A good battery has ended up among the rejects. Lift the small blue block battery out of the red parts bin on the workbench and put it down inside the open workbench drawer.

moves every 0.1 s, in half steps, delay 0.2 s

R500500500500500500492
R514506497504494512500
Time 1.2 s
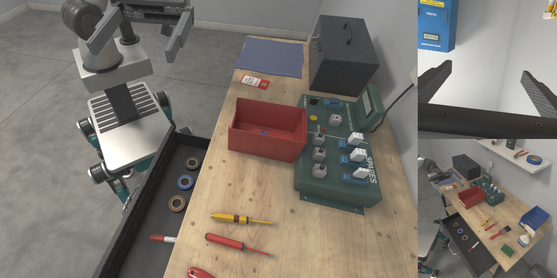C552 R467551337481510402598501481128e443515480

R534514491510484530492
R559526485516472553500
R578534481519462571492
R591542484520454581500
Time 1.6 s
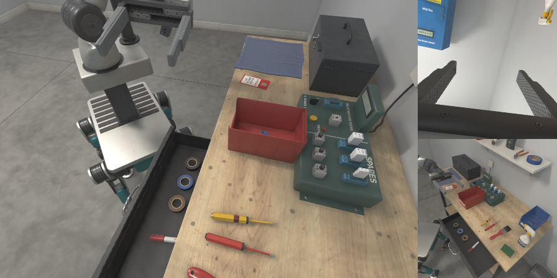C552 R472553335487512402598517489111e443513478

R594548491519450586491
R592550497517446586500
R591552503512444586492
R586554510508442585500
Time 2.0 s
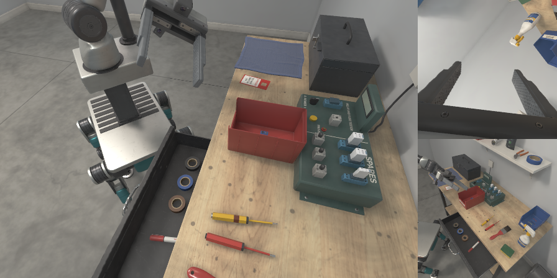C552 R489561333507522403575563520095e442510471

R585556516505442586492
R580556522501440584500
R576556526501438581491e502494475
R570558532497434579500e504498479
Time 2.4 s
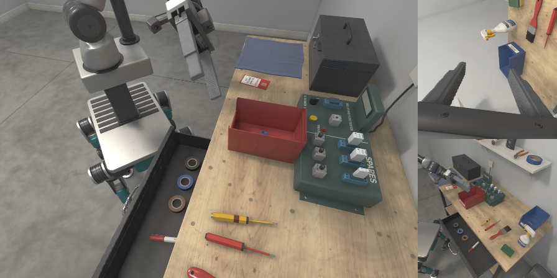C552 R502570335523533408530587539079e442509467

R567556536494432577492
R561558541492430576500
R558560546489428574492
R552560549488426571500
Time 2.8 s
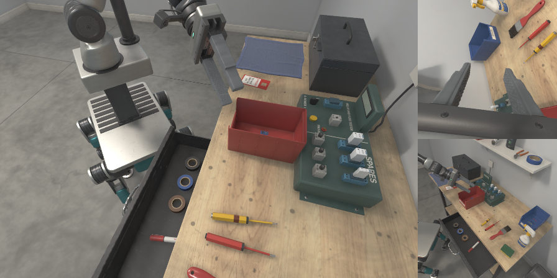C552 R516582341540548422462586534062e445510464

R546556550486424567500
R543558556485422564500
R539560558485420561500
R532560558484416559500
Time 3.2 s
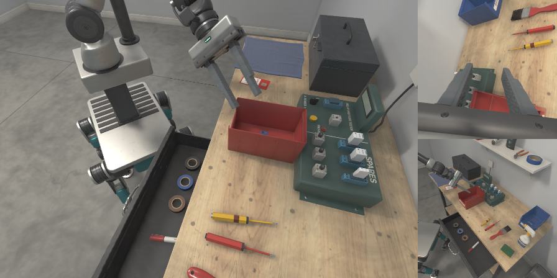C552 R525593351549562438421562499054e442506455

R528560560484414556500
R524562563481412552500e506502457
R524566563482410548500e525514476
R523578564484408544500e545528488
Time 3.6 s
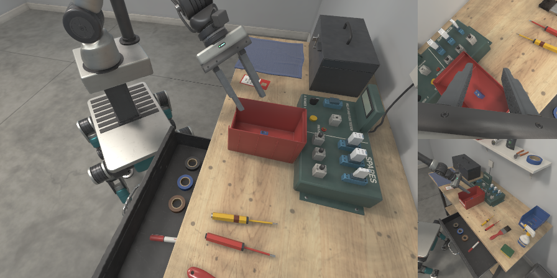C552 R530603361552574458418529451054e441505445

R524588563484406540500e561542494
R526596552487416532500e571554495
R530598538491432522500e577562494
R528588520494454513500e570562494
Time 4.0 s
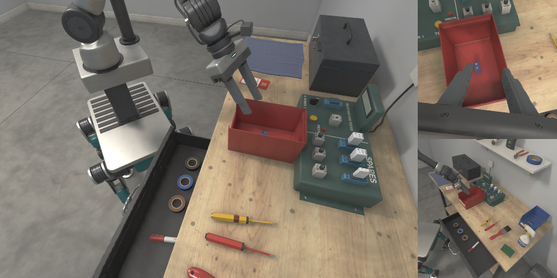C552 R534618372549584478453505412054e451512444

R523572505496474507500e558556499
R514546500497488501500e537540502
hold
R503506499
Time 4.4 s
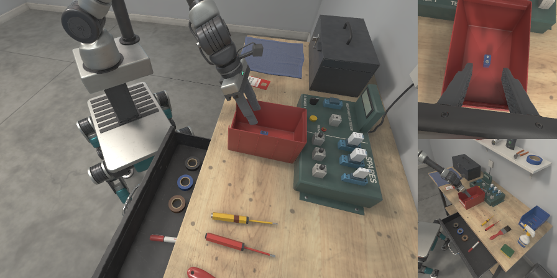C552 R539632374548587486472500404054e462522443

R500500500500500500500
hold
R500500500
R505512496
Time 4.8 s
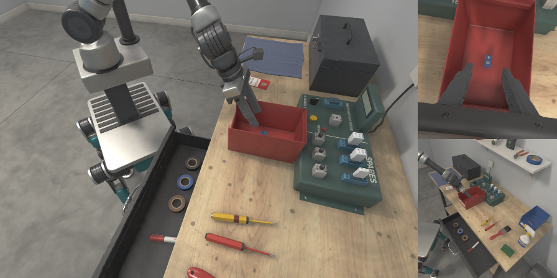C552 R539633374548587486473500404054e462522444

R513530494e527532505
R524554489e547558511
R534570488500502500500e560582517
R536574487e560590514
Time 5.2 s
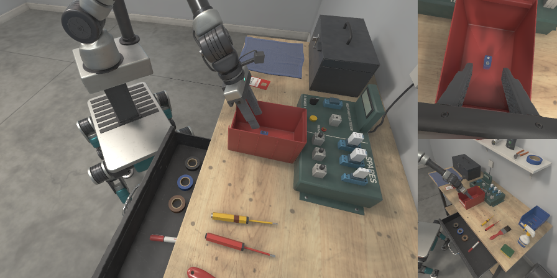C552 R541637373548587487473500404054e466527444

R535568489e551586513
R529554492e539572510
R523542493e527554505
R514526497500500500500e517536503
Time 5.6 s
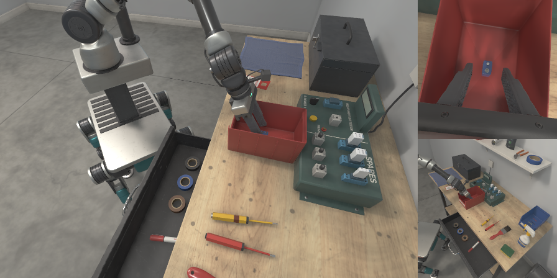C552 R547649371548587486472500404054e476542447

R507512497
hold
hold
R500500500500500500460
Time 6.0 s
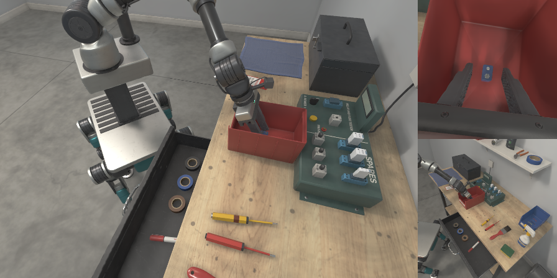C552 R549653371548587486472500404054e478547447

R500500500500500500460
R500500500500500500460
R500500500500500500471
hold
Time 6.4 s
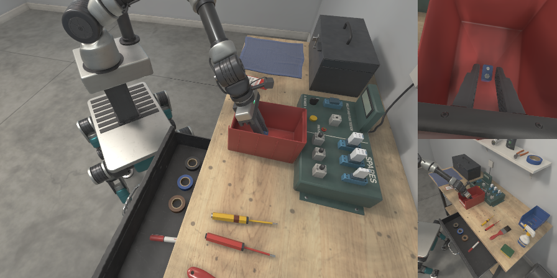C552 R549653371548587486472500404017e478547447

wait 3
R489480502
R474458507
R455430512
R439416518
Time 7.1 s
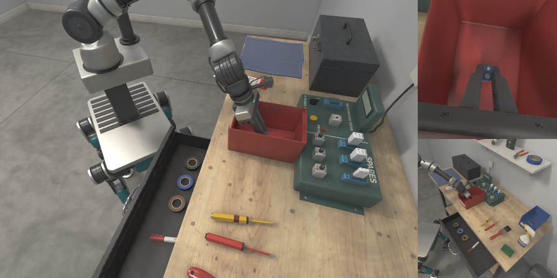C552 R547650371548587486472500404016e477544448

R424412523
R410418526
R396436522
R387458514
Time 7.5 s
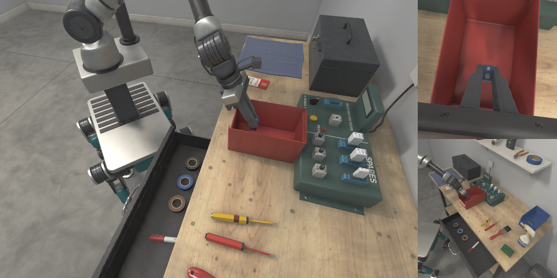C552 R535635375548586486472500404016e468530454

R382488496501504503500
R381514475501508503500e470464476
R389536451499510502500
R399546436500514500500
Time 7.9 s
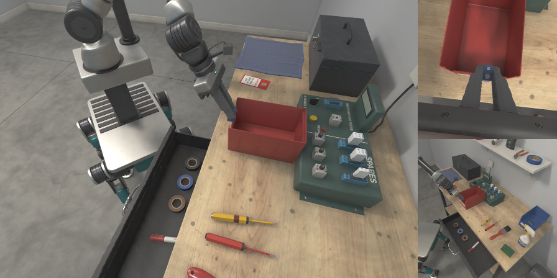C552 R514631375547587485470500405016e459520455

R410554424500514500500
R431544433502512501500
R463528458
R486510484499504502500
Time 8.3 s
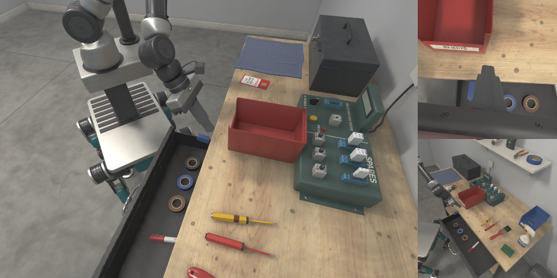C552 R498639363546587482463500407000e462522445

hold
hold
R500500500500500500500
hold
